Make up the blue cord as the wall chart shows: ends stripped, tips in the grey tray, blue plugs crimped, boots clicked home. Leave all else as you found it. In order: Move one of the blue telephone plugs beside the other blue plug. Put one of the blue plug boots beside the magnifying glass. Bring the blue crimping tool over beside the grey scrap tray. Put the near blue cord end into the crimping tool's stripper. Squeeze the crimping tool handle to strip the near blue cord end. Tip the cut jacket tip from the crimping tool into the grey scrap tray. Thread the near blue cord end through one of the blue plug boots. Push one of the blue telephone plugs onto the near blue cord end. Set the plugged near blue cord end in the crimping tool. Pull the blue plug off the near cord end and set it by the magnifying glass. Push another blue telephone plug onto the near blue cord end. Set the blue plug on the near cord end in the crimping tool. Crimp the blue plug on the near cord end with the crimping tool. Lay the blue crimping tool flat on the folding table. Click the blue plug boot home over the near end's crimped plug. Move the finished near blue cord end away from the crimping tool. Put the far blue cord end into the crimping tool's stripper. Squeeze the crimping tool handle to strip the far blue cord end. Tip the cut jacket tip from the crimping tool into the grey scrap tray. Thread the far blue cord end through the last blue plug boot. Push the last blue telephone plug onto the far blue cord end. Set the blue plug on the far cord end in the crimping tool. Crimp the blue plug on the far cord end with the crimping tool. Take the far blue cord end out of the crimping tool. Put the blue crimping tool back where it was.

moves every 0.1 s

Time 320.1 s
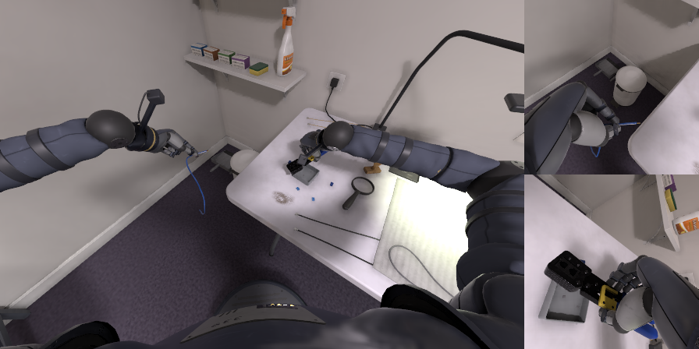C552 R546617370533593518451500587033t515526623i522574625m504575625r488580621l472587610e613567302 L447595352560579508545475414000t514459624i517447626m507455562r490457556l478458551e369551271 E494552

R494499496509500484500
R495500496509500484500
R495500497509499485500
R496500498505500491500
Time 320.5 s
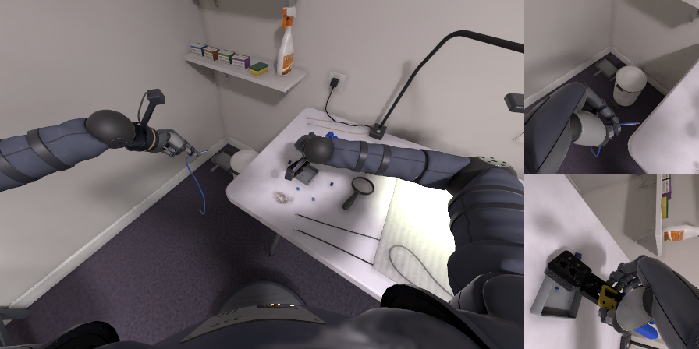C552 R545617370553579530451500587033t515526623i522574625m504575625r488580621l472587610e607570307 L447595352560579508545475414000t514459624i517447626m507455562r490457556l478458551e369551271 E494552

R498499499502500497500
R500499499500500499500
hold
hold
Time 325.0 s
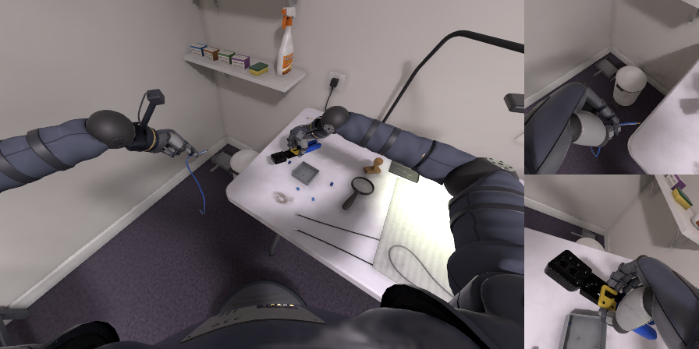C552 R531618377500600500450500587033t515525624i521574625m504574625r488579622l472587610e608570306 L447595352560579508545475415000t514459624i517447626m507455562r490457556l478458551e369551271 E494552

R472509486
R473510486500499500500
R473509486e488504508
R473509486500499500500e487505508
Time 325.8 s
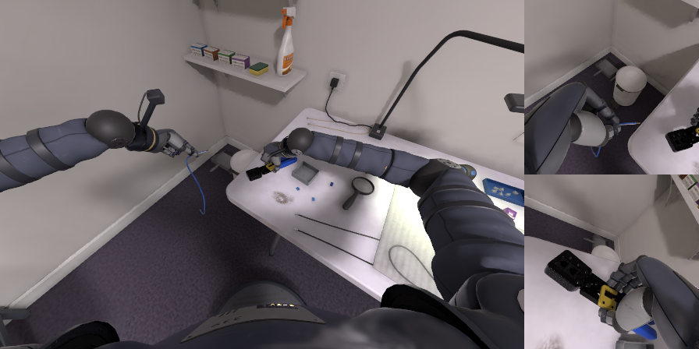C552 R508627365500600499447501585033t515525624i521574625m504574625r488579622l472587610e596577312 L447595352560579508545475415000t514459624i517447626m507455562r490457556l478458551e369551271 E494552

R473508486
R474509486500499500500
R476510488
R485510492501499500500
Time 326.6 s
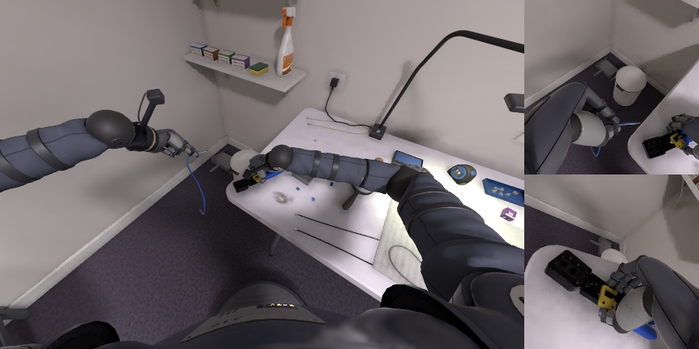C552 R496636359500600500446500584033t515525624i521574625m504574625r488579622l472587610e587584314 L447595352560579508545475414000t514459624i517447626m507455562r490457556l478458551e369551271 E494552

R500507500
R500504499
hold
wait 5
R501500500t501517496i499487497m500493498r500498500
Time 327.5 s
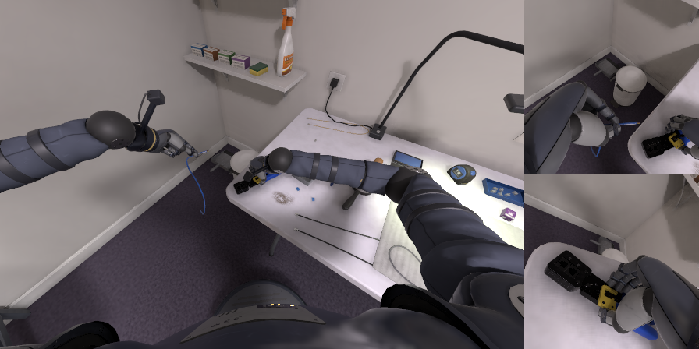C552 R496638359500600500446500584033t515525624i521574625m504574625r488579622l472587610e587585313 L447595352560579508545475414000t514459624i517447626m507455562r490457556l478458551e369551271 E494552

Rt500501500i500499500m500499500r500499500
Rt500499500i500502500m500502500r500502500l500501500
Rt500500499i500503500m500503500r500503500l500503499
R500500500t499501499i500503500m500503500r500504500l500504499
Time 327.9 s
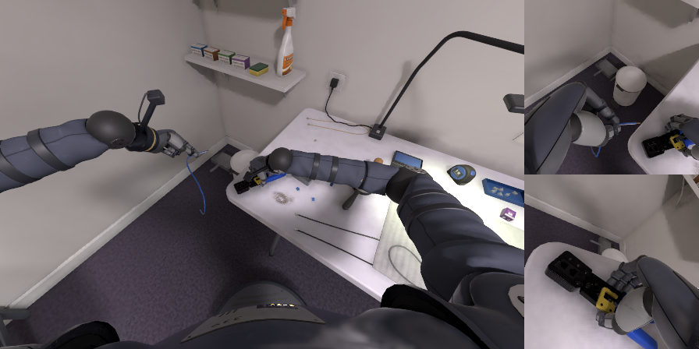C552 R496638359500600500446500584043t516519624i521578625m504578626r488582622l472588610e587585314 L447595352560579508545475414000t514459624i517447626m507455562r490457556l478458551e369551271 E494552

Rt499494500i500506500m500506500r500507500l500508497
Rt498484500i500516500m500516499r500515500l500512495
Rt498480500m500515500r500514500l500511495
Rt499488500i500506500m500507500r499506500
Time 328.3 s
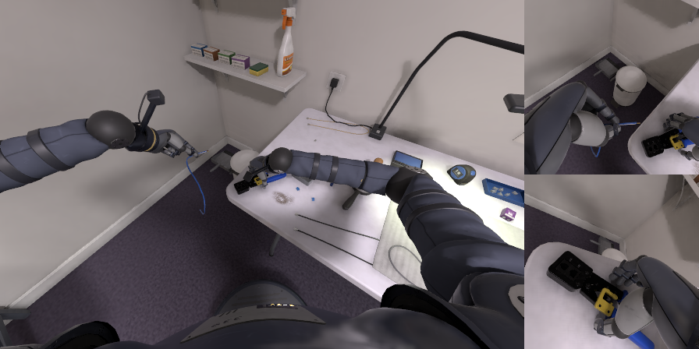C552 R496638359500600500446500584073t515504624i521592626m504592625r488597622l472600605e587585314 L447595352560579508545475414000t514459624i517447626m507455562r490457556l478458551e369551271 E494552

Rt500497500r499497500l500501499
Rt501502500m500498500r500494500l500498501
Rl500497502
Rl500496502
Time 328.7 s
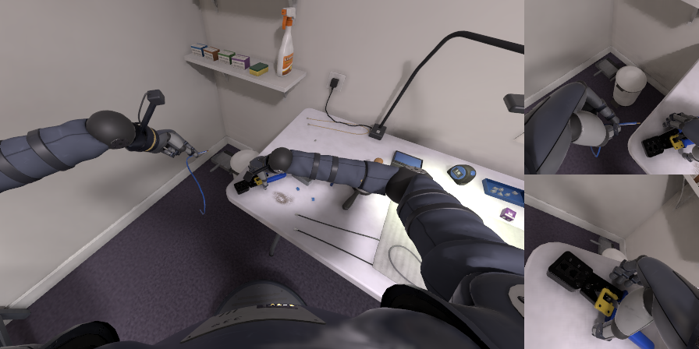C552 R496638359500600500446500584075t515501624i521592626m504592625r488593622l472600604e587585314 L447595352560579508545475414000t514459624i517447626m507455562r490457556l478458551e369551271 E494552

Rl500495502
Rl500495502
R500492500
R500478500
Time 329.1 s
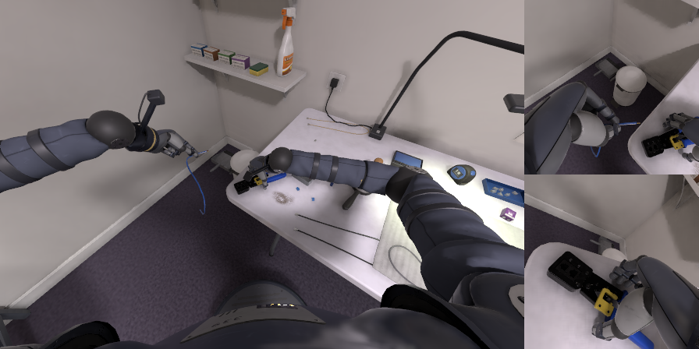C552 R496637359500600500446500584075t515502624i521592626m504592625r488592622l473591609e587584314 L447595352560579508545475414000t514459624i517447626m507455562r490457556l478458551e369551271 E494552

R500468500l499503499
R500465500
R500473499
R501488500
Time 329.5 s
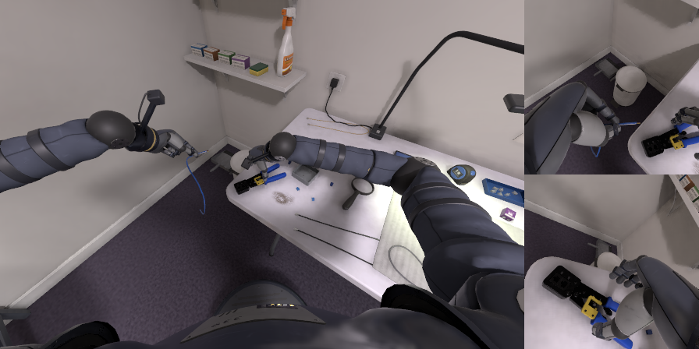C552 R496624359500600500446500584075t515502624i521592626m504592625r488592622l472593608e588579316 L447595352560579508545475414000t514459624i517447626m507455562r490457556l478458551e369551271 E494552

R501498500499500500500
hold
hold
Ri500501500m500499500
Rt500497500i499504500m500487497r500493499l500499500
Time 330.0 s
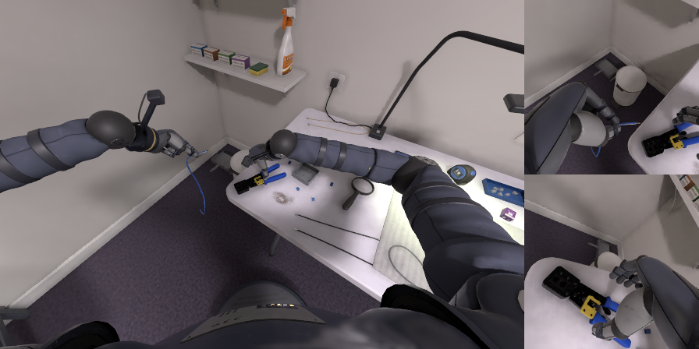C552 R496623359500600499446500584075t515502624i521592626m504592625r488592622l472593608e588579316 L447595352560579508545475414000t514459624i517447626m507455562r490457556l478458551e369551271 E494552

Rt500492500i497509499m500465482r500474492l502481503
Rt500488499i495511498m501459463r501455470l506456491
Rt500490498i496509498m502470456r502459451l507451463
Rt500494499r502479458l503472449
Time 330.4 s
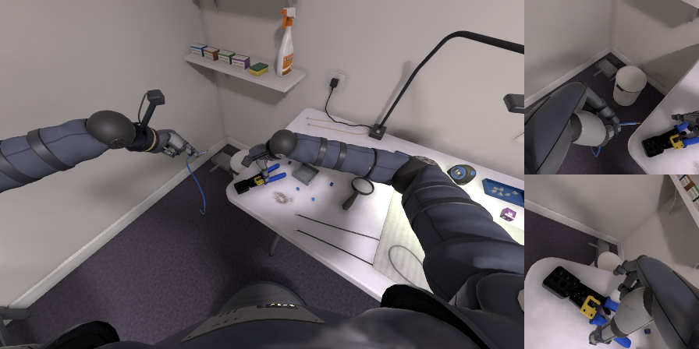C552 R496623359500600499446500584070t515490623i516605624m505547588r489545590l479543596e588579316 L447595352560579508545475414000t514459624i517447626m507455562r490457556l478458551e369551271 E494552

Ri499501500r501495477l499496467
Rm501499496l499503487
hold
R510498500t500508502i500492502m500500499r500500499l501500497
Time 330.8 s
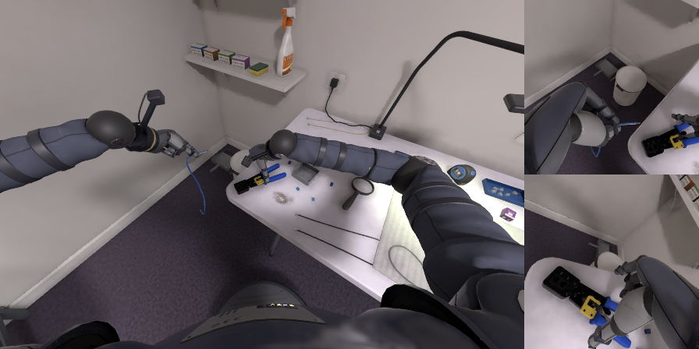C552 R496623359500600499446500584072t515488623i515606624m506543575r490540567l478539562e588579316 L447595352560579508545475414000t514459624i517447626m507455562r490457556l478458551e369551271 E494552

R528495499t500512502i500489502e525491491
R542493498t500513501i500488501e535488485
R546492498t500510497i500489494e538489480
R545493498t500509492i500490489e536489478
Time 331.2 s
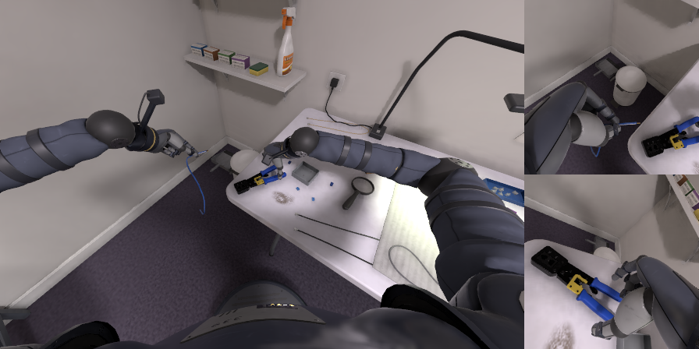C552 R512621359500600500446500584048t515503624i515589624m506543574r490540566l479539560e601574310 L447595352560579508545475414000t514459624i517447626m507455562r490457556l478458551e369551271 E494552

R544495499t500511485i500488483e535488476
R546499499500496500500t501510485i501489488
R549506498500490500500t501511490i501490494
R550510498500486500500t501512496i501491499
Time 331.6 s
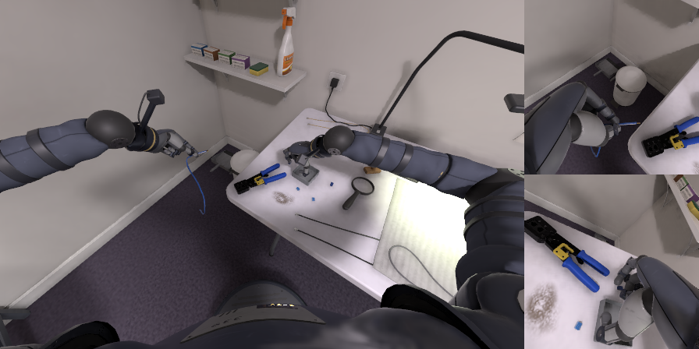C552 R532621358500600500440500580027t516517608i516574608m506543574r490540566l479539560e617569298 L447595352560579508545475414000t514459624i517447626m507455562r490457556l478458551e369551271 E494552

R551513498500484500500i501495500
R551515499499484500500t501508499i501495500
R551515499500484500500t500499499i501498499
R550515498500484500500t500503498i501491496m500500498r500501498l500501498
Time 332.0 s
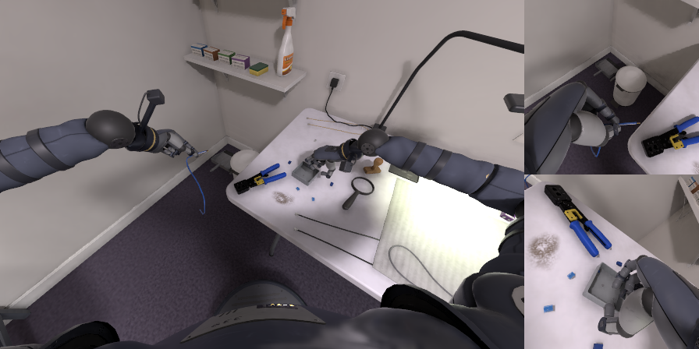C552 R554627357500600500423500564013t517527606i518567608m506543574r490540566l479539560e626565285 L447595352560579508545475414000t514459624i517447626m507455562r490457556l478458551e369551271 E494552

R550515498500483500500t500501500i500498500m501500500r500501500l500500499
R539511499500487500500m500500501l500500501
R518505500500494500500t500503499i500497500m500500501r500500501l501500500
Rt501511496i502489495m500500497r500500497l500500498
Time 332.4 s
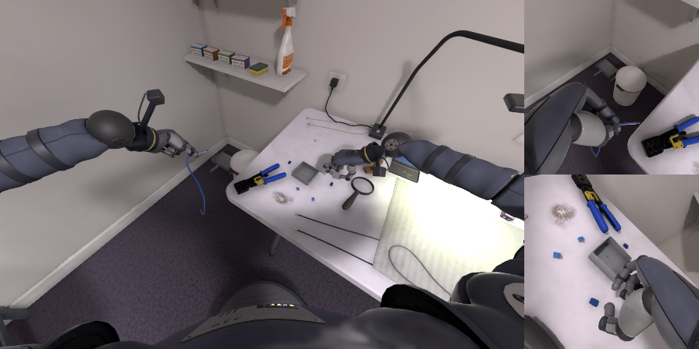C552 R570631357500600500413500550010t517529606i518564607m506543574r490540566l479539559e629565280 L447595352560580508545475414000t514459624i517447626m507455562r490457556l478458551e369551271 E494552

Rt501500501i500501501m500501500r500499500l501500500
Rt500497502m500500501r500500501l500500501
R500504499
R500512499
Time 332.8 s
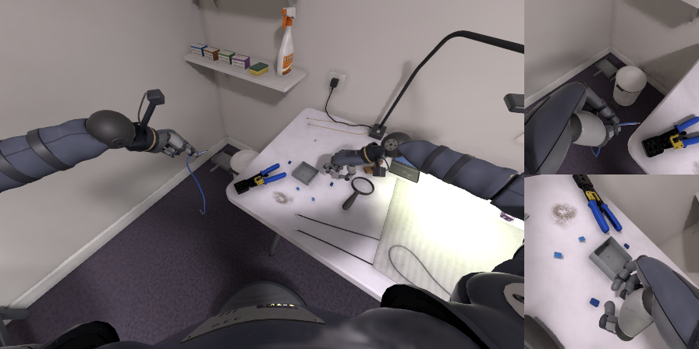C552 R570632357500600500413500550009t517530606i518564608m506543574r490540566l479539559e629565280 L447595352560579508545475414000t514459624i517447626m507455562r490457556l478458551e369551271 E494552

R500519499
R500521499500501500500
R499517499
R499512499
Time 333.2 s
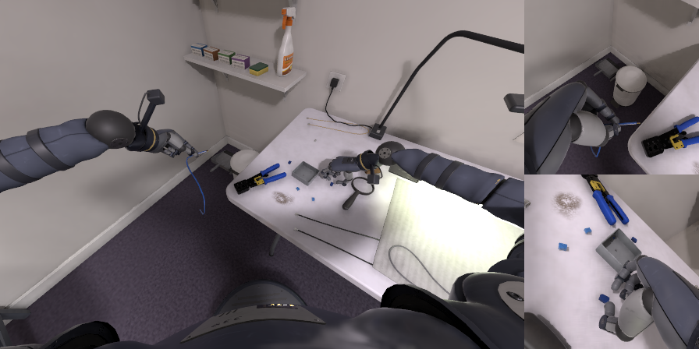C552 R570640356500600499414500550009t517529606i518565608m506543574r490540566l479539559e628568281 L447595352560579508545475414000t514459624i517447626m507455562r490457556l478458551e369551271 E494552

R500509500e499500502
R500509500
R500506500
hold
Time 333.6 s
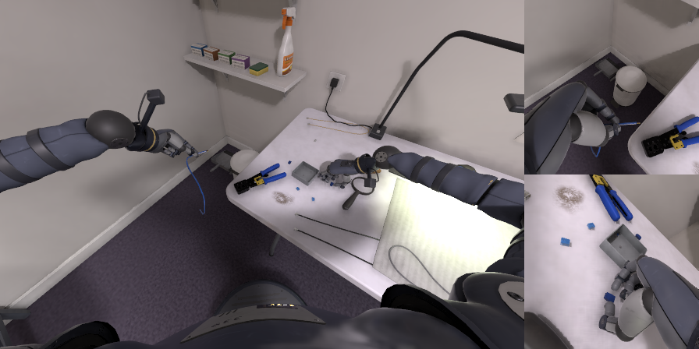C552 R570644356500600499414500550009t517529606i518565608m506543574r490540566l479539559e627568281 L447595352560579508545475414000t514459624i517447626m507455562r490457556l478458551e369551271 E494552

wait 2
R500500500
R500501500
R500502500
R500502500
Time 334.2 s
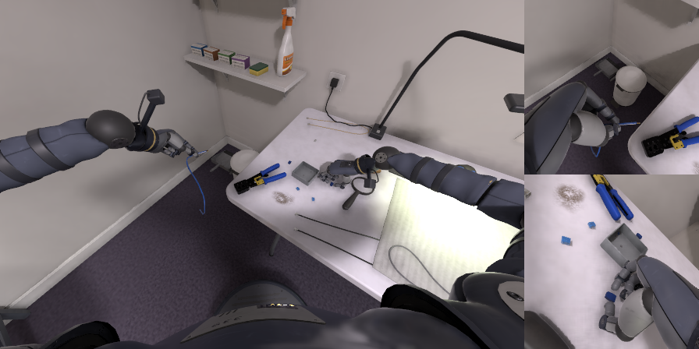C552 R570644356500600500414500550009t517529606i518565608m506543574r490540566l479539559e627569281 L447595352560579508545475414000t514459624i517447626m507455562r490457556l478458551e369551271 E494552

R500502500
R500502500
R500502500
Ri499501500
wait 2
Rt500505500i500496501
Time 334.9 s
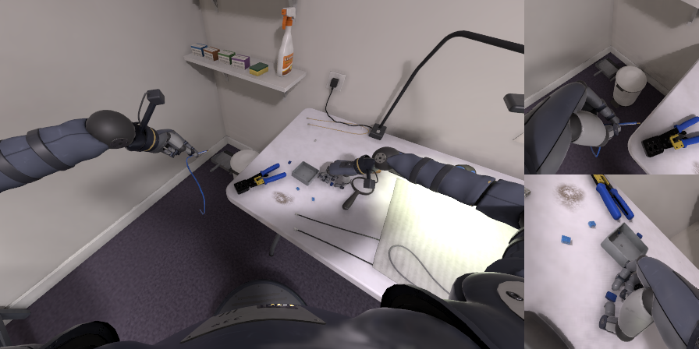C552 R570645356500600500414500550009t517529606i518564607m506543574r490540566l479539559e627569282 L447595352560579508545475414000t514459624i517447626m507455562r490457556l478458551e369551271 E494552

R500502500
Ri500496501
Ri500495500
R501502499t500501500
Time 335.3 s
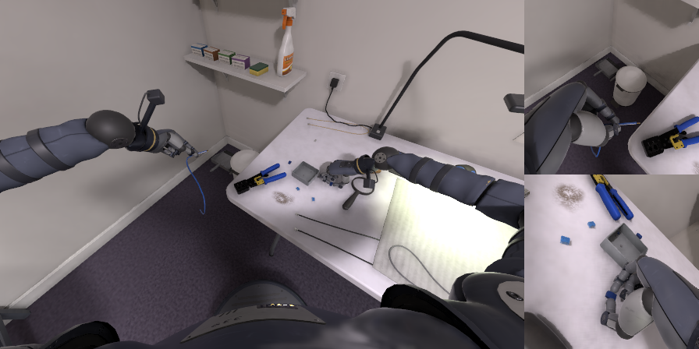C552 R570645357500600500414500550001t517534606i518559607m506543574r490540566l479539559e627569282 L447595352560579508545475414000t514459624i517447626m507455562r490457556l478458551e369551271 E494552

Rt500502500i500495500
Rt500498500i500500501
Rt500501499i500498499m500500499r500500499l500500499
R501502499t501502498m500500497r500500497l501500497
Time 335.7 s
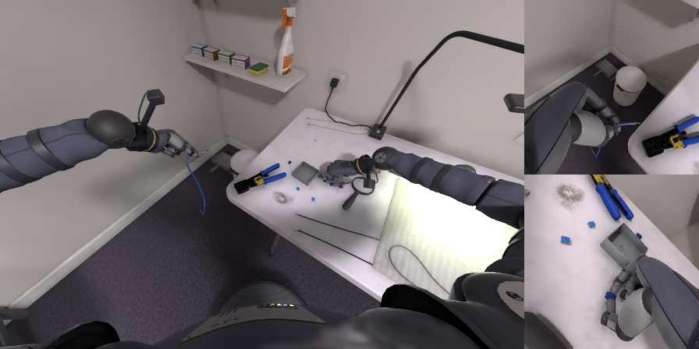C552 R570645357500600500414500550001t517534606i518557607m506543573r490540566l478539559e627569282 L447595352560579508545475414000t514459624i517447626m507455562r490457556l478458551e369551271 E494552

Rt501504498i501497498
Rm500500497r500500497l501500497
Ri500497499m500500497r500500497
Rm500500497r500500497l500500498
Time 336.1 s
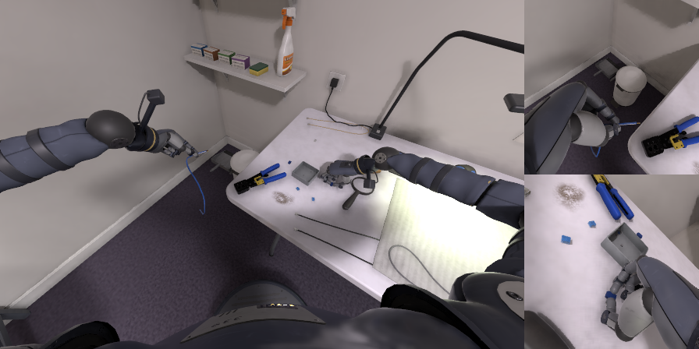C552 R570645356500600500414500550000t518535605i519557607m507543569r490540561l479539555e627569282 L447595352560579508545475414000t514459624i517447626m507455562r490457556l478458551e369551271 E494552

Rm500500497r500500497l500500498
Rm500500497l500501498
R500498500
R500495500m500501498r500501499l500501499
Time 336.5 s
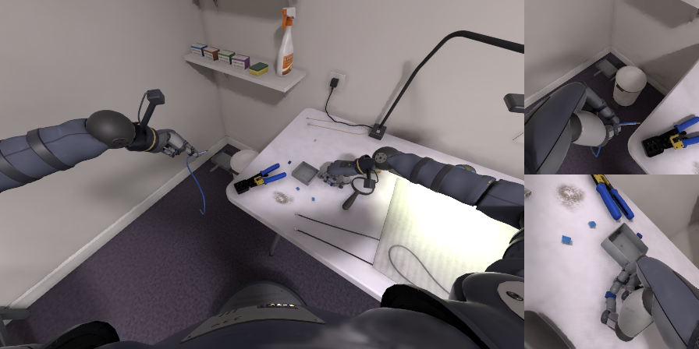C552 R570644356500600499414500550000t518535605i519557607m507543566r490540559l479540553e627569282 L447595352560579508545475414000t514459624i517447626m507455562r490457556l478458551e369551271 E494552

R500492500
R500490500
R500488500t500503499i501496499r499501499
R500486500
